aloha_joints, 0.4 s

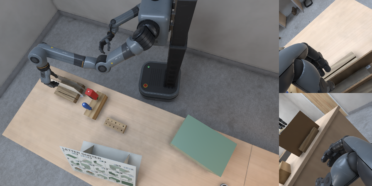R joints 9 29 -37 100 99 -34 19, 459 62 30, -33 94 -13, 94 31 -18, 36, tips 17 21 124, 26 73 125, 6 73 124, -15 73 121. L joints 51 30 2 63 4 -110 68, 658 439 213, -8 -26 -96, -22 -94 27, 21, tips 17 -28 124, 25 -65 125, 6 -65 125, -14 -65 121. Torso joints 622. Base. Camera -49 756 1094, 14 -32 -94, -98 -17 -9
[0.893, 0.519, 0.028, 1.093, 0.068, -1.916, 1.184, 0.21, 0.017, -0.028, 0.124, 0.025, -0.065, 0.125, 0.006, -0.065, 0.125, -0.014, -0.065, 0.121, 0.154, 0.504, -0.653, 1.742, 1.720, -0.586, 0.340, 0.37, 0.017, 0.021, 0.124, 0.026, 0.073, 0.125, 0.006, 0.073, 0.124, -0.015, 0.073, 0.121, 0.622, 0.000, 0.000, 0.000]

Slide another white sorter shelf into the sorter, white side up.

[0.807, 0.483, 0.026, 1.087, 0.055, -1.822, 1.212, 0.22, 0.017, -0.028, 0.124, 0.025, -0.065, 0.125, 0.006, -0.065, 0.125, -0.014, -0.065, 0.121, 0.154, 0.504, -0.653, 1.741, 1.721, -0.587, 0.339, 0.37, 0.017, 0.021, 0.124, 0.026, 0.073, 0.125, 0.006, 0.073, 0.124, -0.015, 0.073, 0.121, 0.622, 0.000, 0.000, 0.000]
